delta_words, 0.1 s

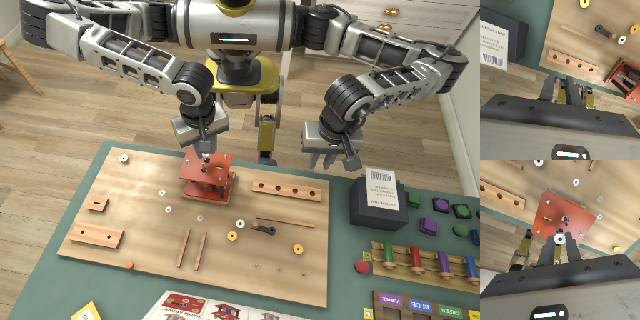R -85 564 385, 0 100 0, -90 0 -44, 21. L 182 558 345, 0 100 0, -100 0 6, 21. Base. Camera 742, 0 84 54, 100 0 0

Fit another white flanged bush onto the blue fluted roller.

R down 9 away 1 close 12 L right 0 B500500500
